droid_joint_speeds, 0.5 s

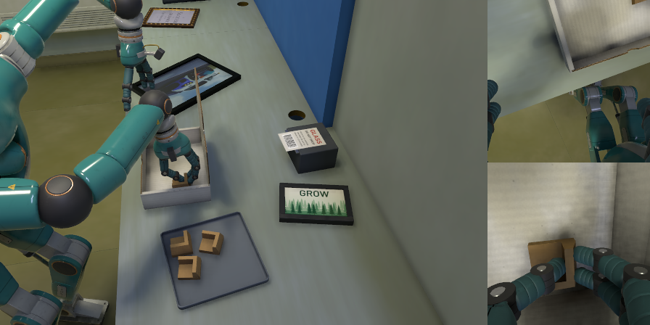R joints 114 12 -71 71 72 -88 63, 504 168 37, 17 5 -98, 93 34 18, 5, tips 0 -10 145, 12 11 146, -12 12 146. L joints -46 103 89 127 -63 86 -47, 341 325 175, 0 -17 -98, 0 -98 17, 126, tips 0 75 145, 12 -74 147, -12 -74 147. Torso joints 353. Base. Camera 791 -537 787, -13 72 -69, 98 17 -1

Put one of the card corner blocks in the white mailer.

[0.02, 0.02, 0.03, 0.02, 0.03, -0.03, -0.02, 0.91, 0.000, -0.026, 0.008, 0.000, 0.019, 0.005, 0.000, 0.023, 0.006, 0.00, 0.00, 0.00, 0.00, 0.00, 0.00, 0.00, 0.00, 0.000, 0.000, 0.000, 0.000, 0.000, 0.000, 0.000, 0.000, 0.000, 0.000, 0.000, 0.000, 0.000]
